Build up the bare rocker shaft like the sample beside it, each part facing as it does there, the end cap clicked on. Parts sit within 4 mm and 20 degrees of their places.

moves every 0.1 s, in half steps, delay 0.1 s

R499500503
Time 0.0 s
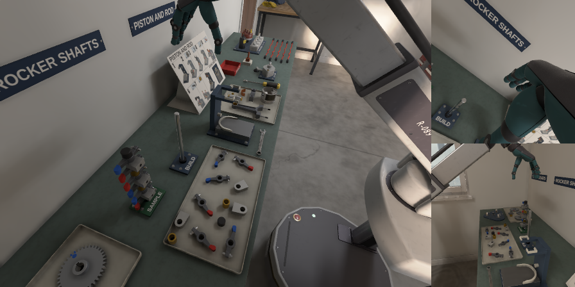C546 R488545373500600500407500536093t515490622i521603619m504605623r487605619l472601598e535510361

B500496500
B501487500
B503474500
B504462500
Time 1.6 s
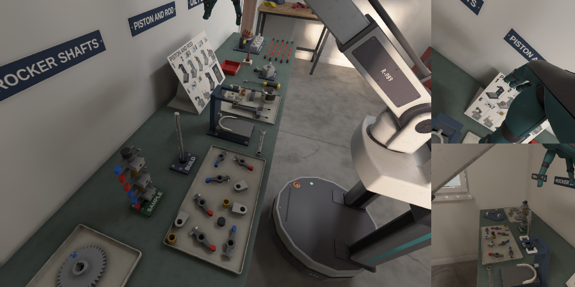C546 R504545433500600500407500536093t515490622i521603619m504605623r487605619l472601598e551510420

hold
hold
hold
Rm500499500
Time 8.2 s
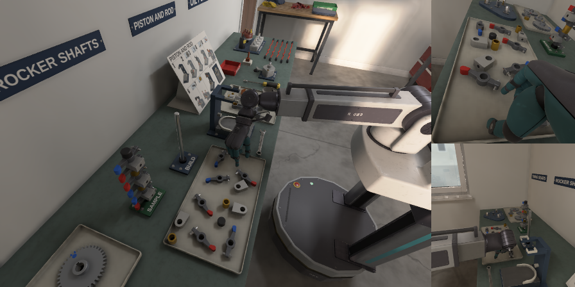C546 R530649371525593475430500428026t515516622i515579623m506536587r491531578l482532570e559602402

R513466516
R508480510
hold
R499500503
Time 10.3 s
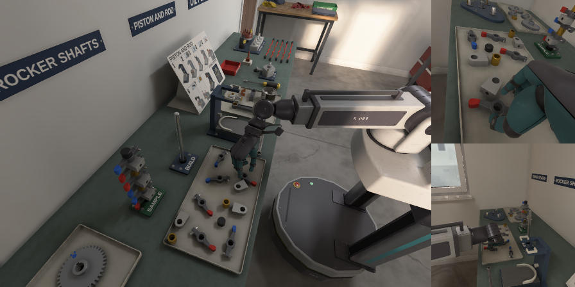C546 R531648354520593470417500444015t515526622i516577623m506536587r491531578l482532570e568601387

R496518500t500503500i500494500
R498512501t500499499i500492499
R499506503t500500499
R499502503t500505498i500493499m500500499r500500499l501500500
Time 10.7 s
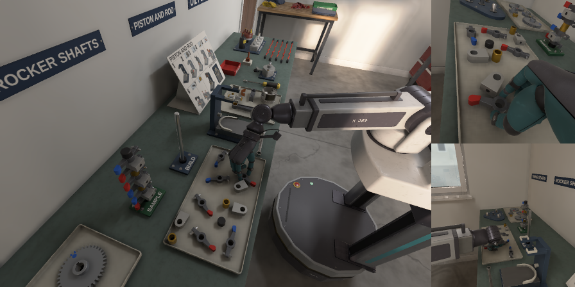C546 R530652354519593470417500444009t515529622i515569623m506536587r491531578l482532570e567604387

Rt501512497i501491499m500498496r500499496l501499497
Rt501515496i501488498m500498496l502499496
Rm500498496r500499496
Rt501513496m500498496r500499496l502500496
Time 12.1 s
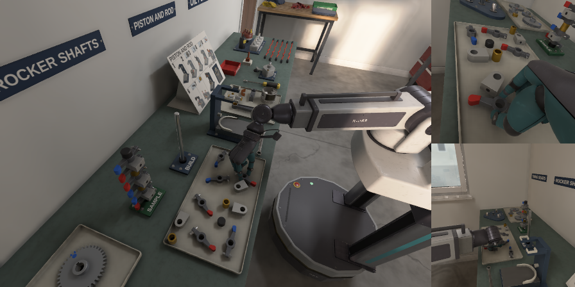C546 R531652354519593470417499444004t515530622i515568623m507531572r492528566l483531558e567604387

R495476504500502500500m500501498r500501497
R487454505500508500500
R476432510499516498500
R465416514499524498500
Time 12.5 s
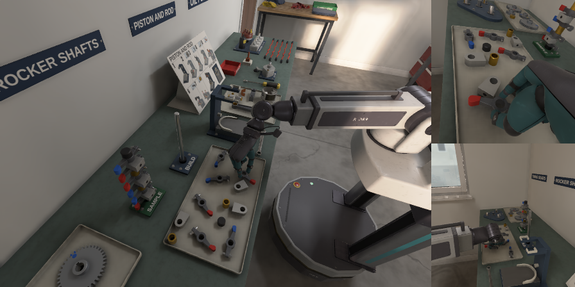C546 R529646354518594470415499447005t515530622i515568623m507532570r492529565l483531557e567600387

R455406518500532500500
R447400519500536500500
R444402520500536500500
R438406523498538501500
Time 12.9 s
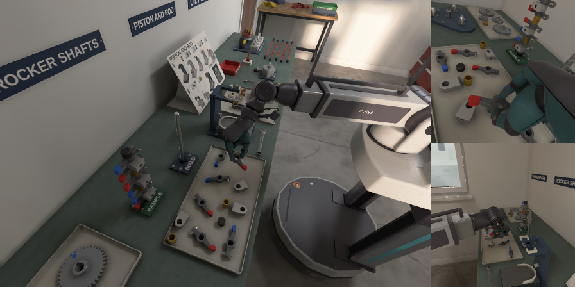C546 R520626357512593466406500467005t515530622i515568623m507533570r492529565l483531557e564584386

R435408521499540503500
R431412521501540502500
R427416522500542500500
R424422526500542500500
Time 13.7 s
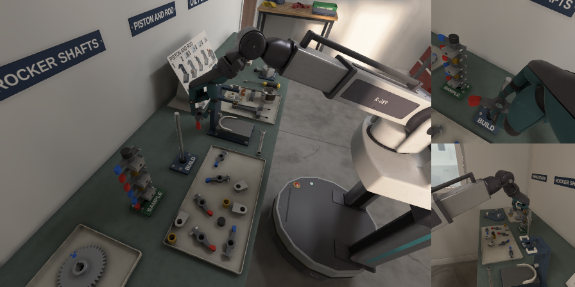C546 R487589367490593466404500529005t515530622i515568623m507533570r492529564l483531557e544552381

R437486521501528502500
R456508513501518502500
R477524507501510502500
R490524506
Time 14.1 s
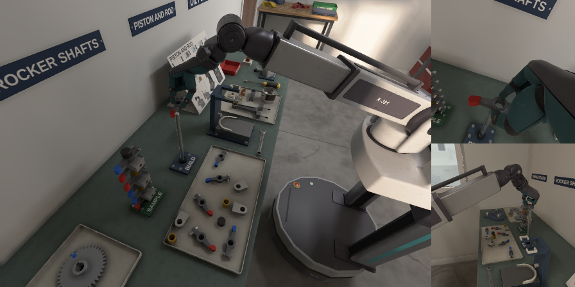C546 R473585371483593469413500548005t515530622i515568623m507533570r492529564l483531557e532548378

R497512503
R501502502
hold
hold
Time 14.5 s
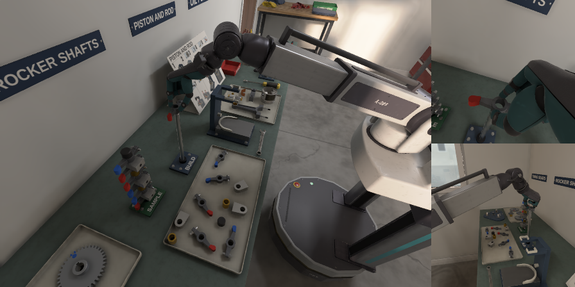C546 R472589371481593469413499550005t515530622i515568623m507533570r492529564l483531557e531551377

R499500503
R500504500
R501508497
R499510498
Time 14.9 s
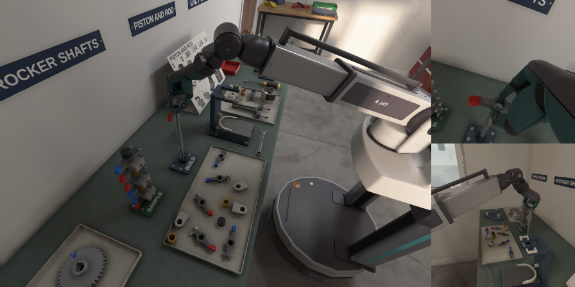C546 R472589371481593469413499550005t515530622i515568623m507533570r492529564l483531557e531552377

R499510503
R501510504
R501510502
R499512503
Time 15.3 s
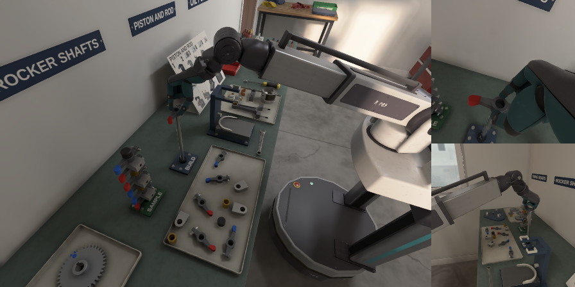C546 R472591371481593469413499550005t515530622i515568623m507533570r492529564l483531557e531554377

R499508503
hold
hold
hold
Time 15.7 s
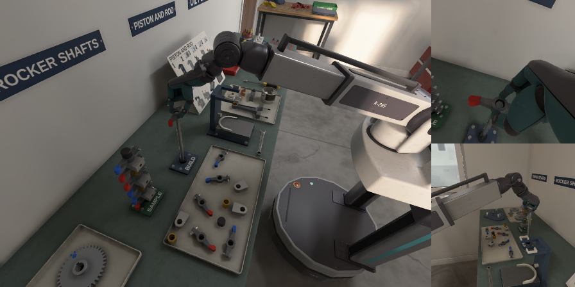C546 R472593371481593469413499550005t515530622i515568623m507533570r492529564l483531557e531555377

hold
R501522502
R501550504
R500574504
R500592504
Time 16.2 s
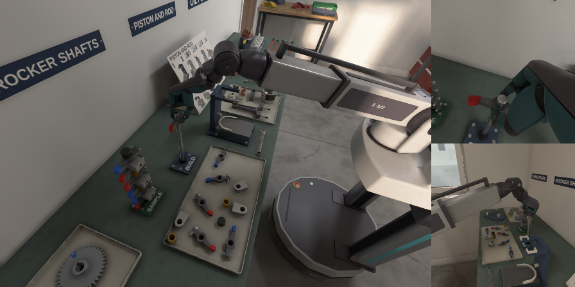C546 R472601371481593469413499550005t515530622i516568623m507533570r492529564l483531557e531560377

R499600503
R500602504499502498500t501511497l501500500
R501604504
R501602504
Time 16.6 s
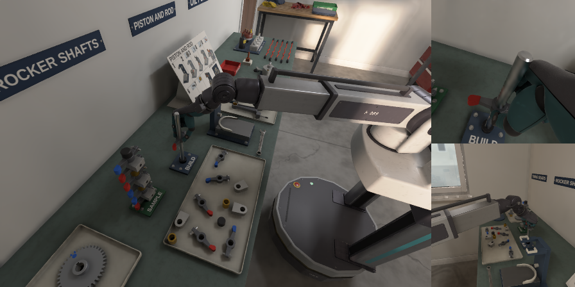C546 R472623371482593469414500551006t515529622i516567623m507533570r492529564l483531557e532578377

R501592502t501513496
R501578502
R501556502
R501534504
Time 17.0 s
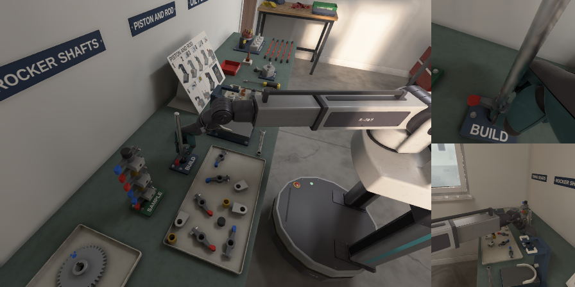C546 R472643371482593469414500551005t515529622i516567623m507533570r492529564l483531556e532596377

R500516504
R499504503
Rt500511497
hold
Rt500509497i501491498
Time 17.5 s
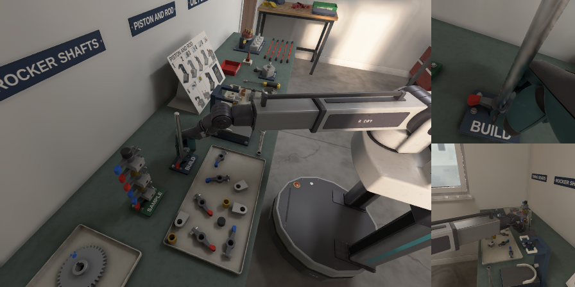C546 R472646371482593469414500551006t516529622i516567623m507533570r492529564l483531556e532600377

R501502502t500503499i500497499r500500499
Rt500499500i500501500r500499500
Rr499500500
Rt500499500i500501500r500501500
Rt500499500r500501500
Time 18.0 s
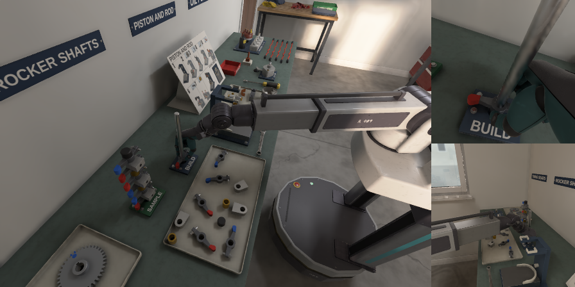C546 R472646371482593469414500551008t516528622i516569623m507533570r492528565l483531557e532600377

R501496502t500497500i500503500
R501486504500502500500t500493500i500506500m500500504r500500503l500499503
R507478506500504500500t500490500i500509500m500501505r499501505l499500508
R519474510498506501500t500489500i500510500m499502511r499501506l499500506
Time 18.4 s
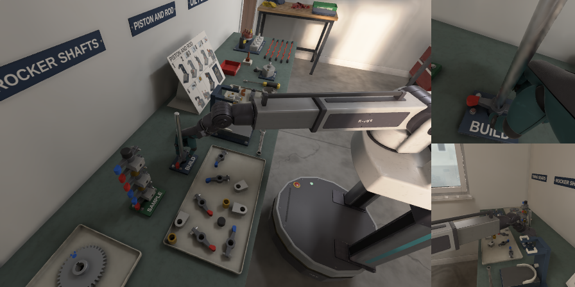C546 R472644371482593469414500552015t516523622i516574623m507533572r493529567l483530558e532599377

R532476511498510501500i500506500m499502509r499501505l499502509
R545480506500514500500m499503508r499502504
R556482495500518500500m500501503r500501503l500501506
R572486476500524500500i499500500m500501503r500501503
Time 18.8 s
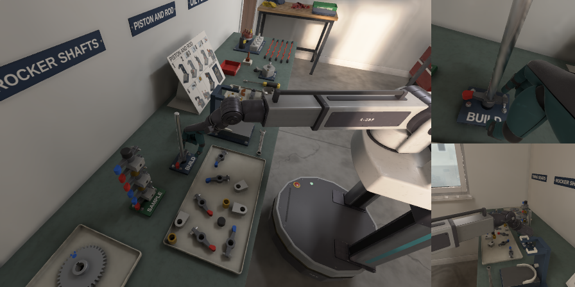C546 R480639372478593470419500559029t516514622i516581623m506535583r491531575l482532567e539595376

R591490458502528499500l500501502
R602492442502528499500m500501503r500500502l500501502
R605496433499528498500
R602502427499530498500
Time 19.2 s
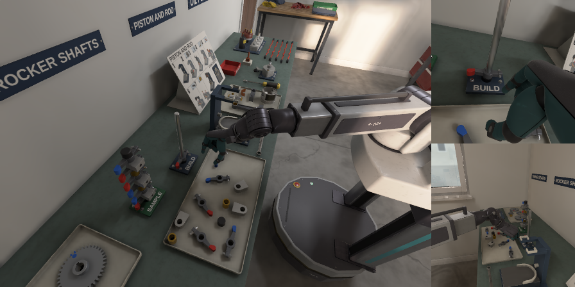C546 R500637362472593476433499574030t516514622i515582623m506536585r491532578l481532570e558593363

R600506426499528498500m500500501
R593510426499526498500l501500500
R581516433499522498500
R559520453499516498500
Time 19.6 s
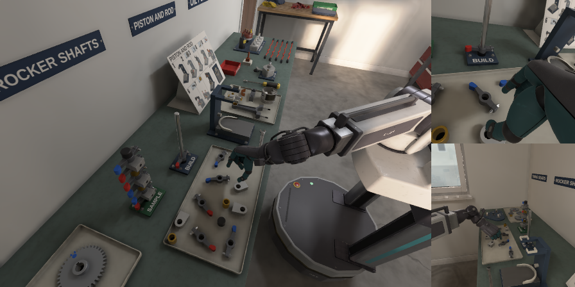C546 R522639346467593482450499587030t516513622i515582623m506536587r491532578l482532571e576594345

R535522473499510498500
R515514488
hold
R499502503499500498500
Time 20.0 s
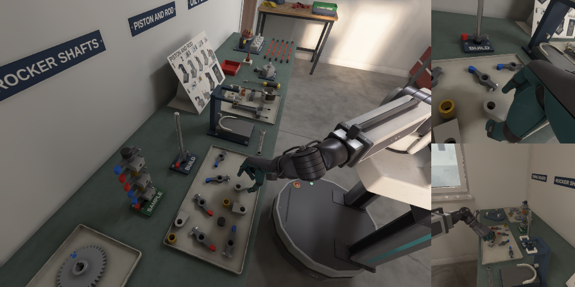C546 R528642340466593484456499590030t516514622i515582623m506536587r492532578l482532570e583597337

R499500503
R499502503t499501500i500498500
R497514508t499505500i500495500
R494528513t499508500i500491500
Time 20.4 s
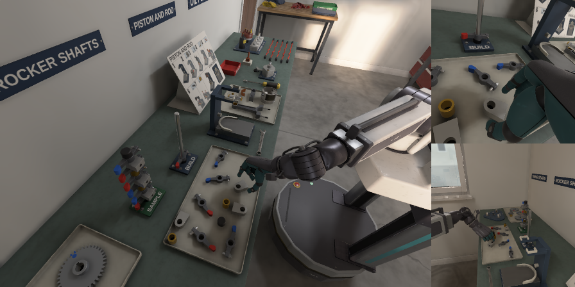C546 R528643340467593484456500590029t515514622i515581623m506536587r492532578l482532570e582597337

R493532514t500510500i500490500
R494528511i500489500
R497524508t500505500i500495500
R496520506t500502500i500495500
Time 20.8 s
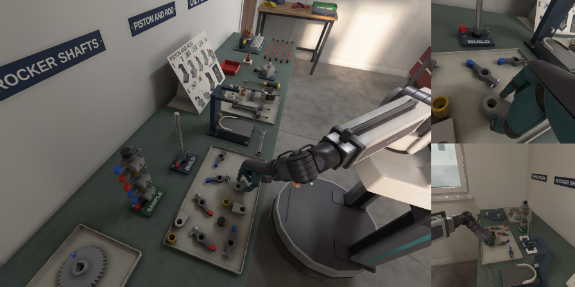C546 R527649342467593484456500590013t515524622i515569623m506536587r492532578l482532570e581602339

R498512505t500501499
R499506503t501508497i502490498m500499498r500499497l501500498
Rt501515495i502485497m500498496r500499496l501499496
Rt501517495i502484496m500498496r500499496l502499496
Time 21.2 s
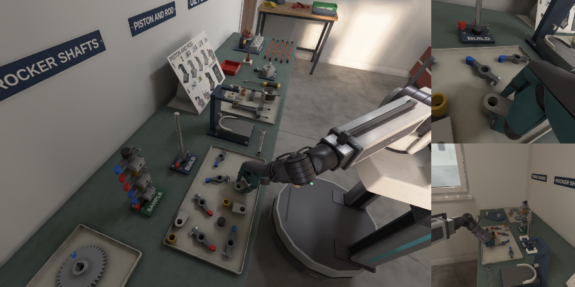C546 R527652343467593484456500590012t515524622i515566623m506536586r492531577l482532569e581604339

R499500503m500498496r500499496l502499496
Rt502516496m500498496r500499496l502500496
Rm500499496r500499496l501499496
Rm500499496r500499496l501499496
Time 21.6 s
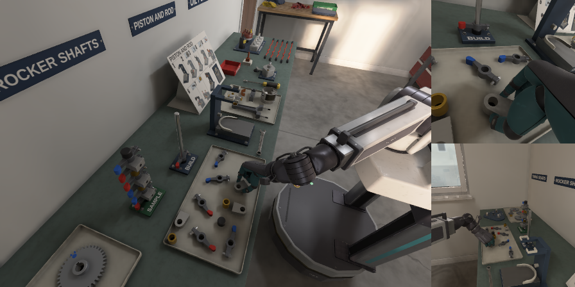C546 R527652343467593484456500590010t515524622i515566622m506533581r492530573l484531563e581604339

R499496503m500499496r500499496l500499496
R495480504500502500500m500499496r500499496
R490458506500506500500m500499496r500499496
R475432514499512498500m500499496r500500496l500501499
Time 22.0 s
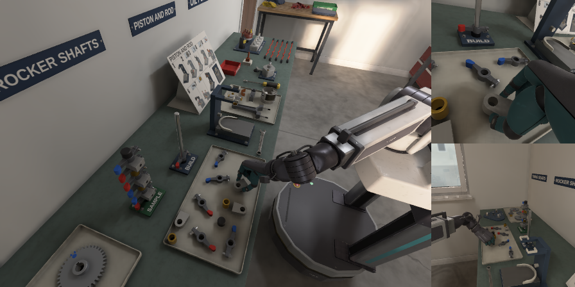C546 R526649343467593484457500590009t515524622i515566623m507532576r492529568l483530559e581603339

R461410522500520500500
R450398526500526500500m500500497r500500497l500501499
R443396531500528500500
R436398534500530500500m500501498r500500497
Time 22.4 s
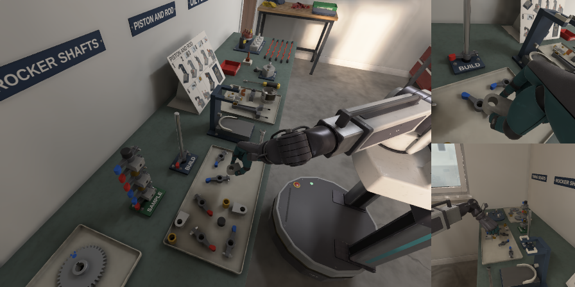C546 R518628348465593490472500596009t515524622i515566623m507532572r492529565l483531557e571588338

R434400535500532500500
R429404537501534502500
R425408538501534502500
R419414541502534499500
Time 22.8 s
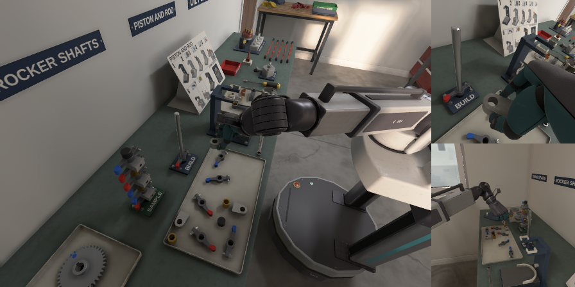C546 R503606356464593498497501600010t515525622i515566623m507533570r492529564l483531557e551569338

R417420541502534499500
R416428542501534502500
R417440541501532502500
R430464534501524502500
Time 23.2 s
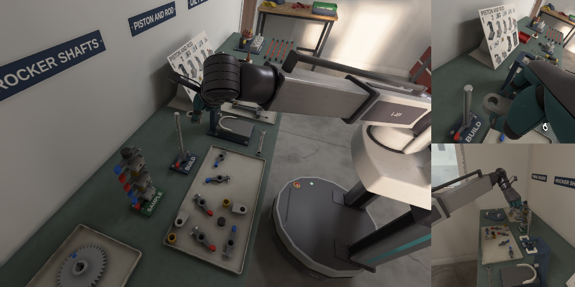C546 R485589365465593508523500597010t515525622i515566623m507533570r492529564l483531557e526553340

R448488527500518500500
R470510516500510500500
R486522508501504502500
R496516506
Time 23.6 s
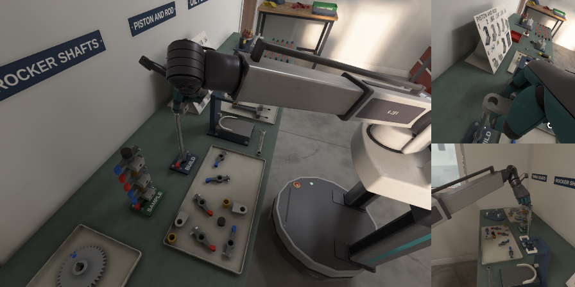C546 R475588370466593512534500594010t515525622i515566623m507533570r492529564l483531557e509549343

R500506504
hold
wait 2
R500500500
R501502497
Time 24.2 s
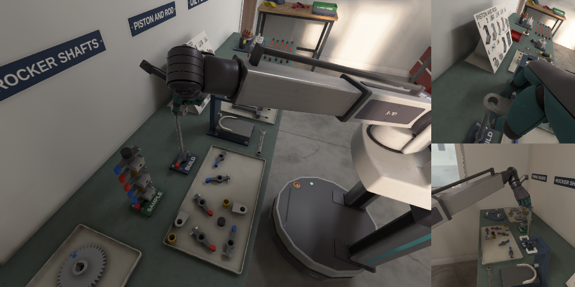C546 R475590370466593513534500594010t515525622i515566623m507533570r492529564l483531557e509551343

R502506499
R501510502
R499510503
R501510502
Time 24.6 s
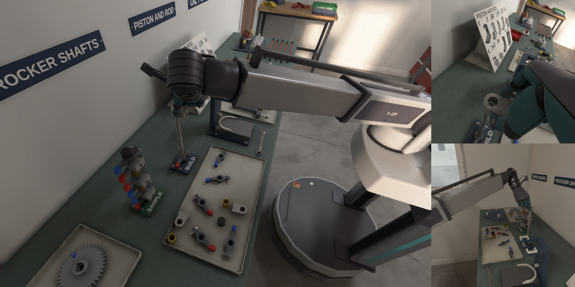C546 R475591370466593513534500594010t515525622i515566623m507533570r492529564l483531557e509552343

R501510502
R499508503
hold
hold
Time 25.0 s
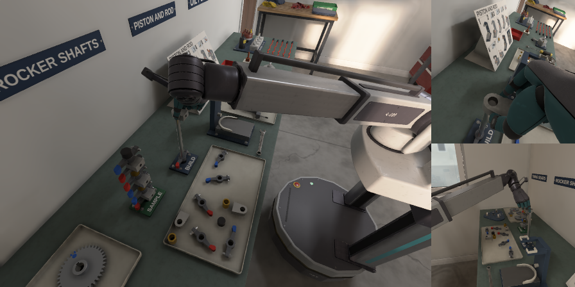C546 R475593370466593513534500594010t515525622i515566623m507533570r492529564l483531557e509554343

hold
R501522502
R501546502
R499568503
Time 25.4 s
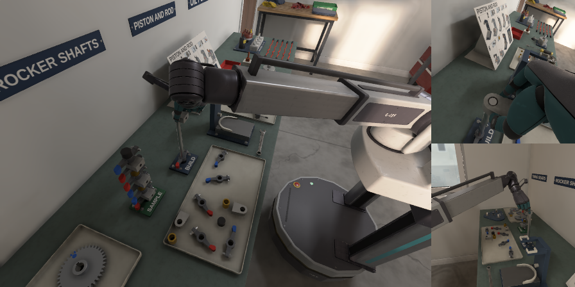C546 R475597370466593513534500594010t515525622i515566623m507533570r492529564l483531557e510556343

R499584503
R500592504
R500596504
R499598503
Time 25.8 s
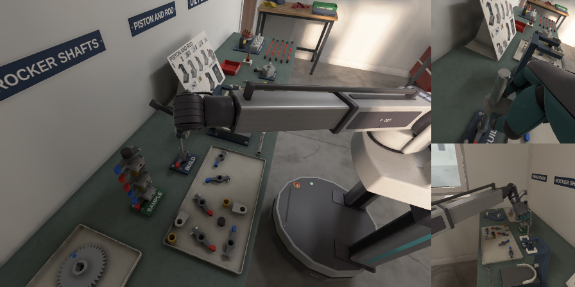C546 R475616370466593513534500594010t515524622i515566622m507533570r492529564l483531557e510572343

R499594503
R501584502
R501570502
R501550504
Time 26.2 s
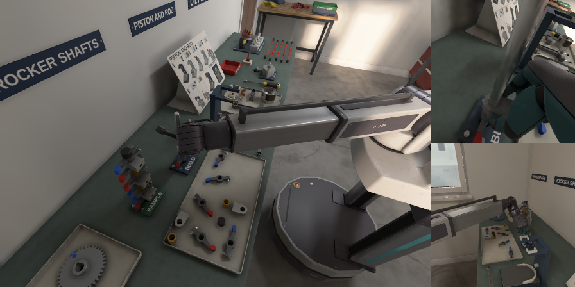C546 R475636370465593513534500594010t515524622i515566622m507533570r492529564l483531557e510590343

R500532504
R499516503
hold
hold
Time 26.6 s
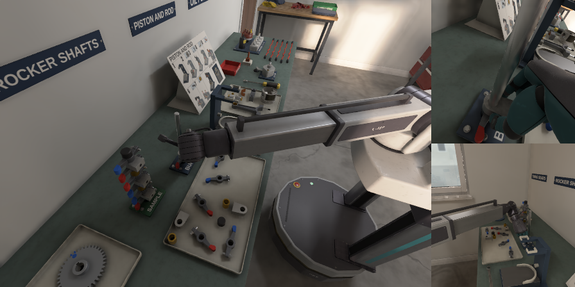C546 R475642370465593513534500594010t515524622i515565622m507533570r492529564l483531557e510597343

R499502503t501508498i501492499r500500499
Rt499500500i500501500r500500499
Rt500499500r499500500
Rr499500500
Rt500499500i500501500r500500499
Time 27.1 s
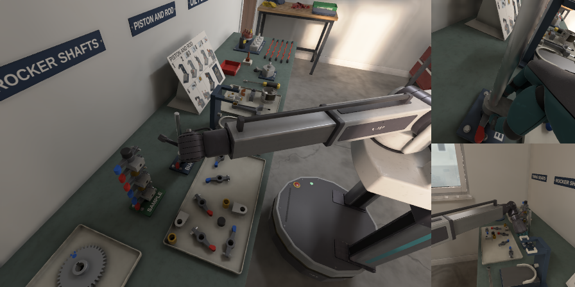C546 R475642370465593513534500594012t515523622i515567623m507533570r492529564l483531557e510597343

R501496502r501500500
R503486501500498500500t500495500i500506500m500500501l500500501
R508478499t501493500i500510500m500502505r499501505l500500502
R517478493500494500500i500509500m500502510r499501506l500500508
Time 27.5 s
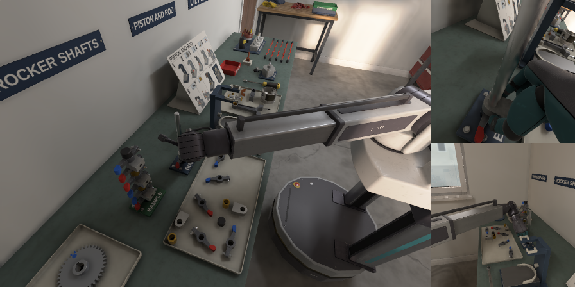C546 R475641370466593512534500594015t514521622i515569623m507533571r493528565l483531557e510596343

R527480487500488500500t500497500i499506500m500501506l500499508
R550482474500480500500i500503500m500502509r500502508l500501508
R570486459500474500500m500501506r500502507
R584494447500468500500i500501500m499501506r500501503l500502505
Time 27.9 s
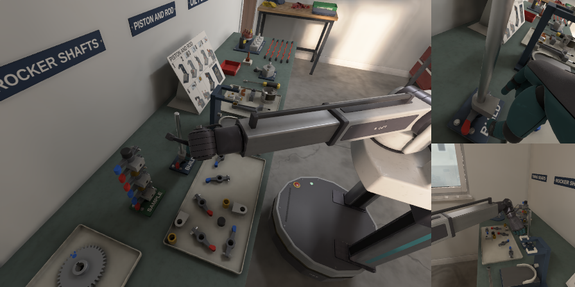C546 R482637366464593509525500597026t515515622i515579623m507534580r492530573l482530565e520592341

R590502439499464498500m499501503r499500502l500501504
R584512441499464498500m500501502
R573522450498468501500r500500501
R551528467498478501500
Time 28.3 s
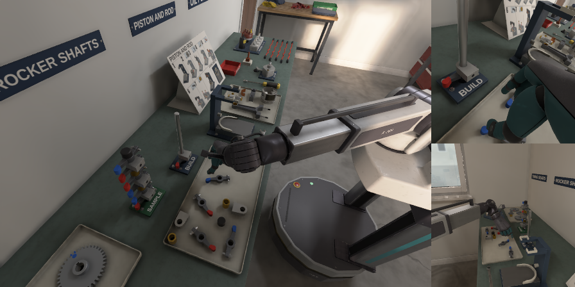C546 R500637353463593500499500600028t515515622i515580623m506536586r491531578l482532570e546593335

R528528484499488498500
R509518496
hold
hold
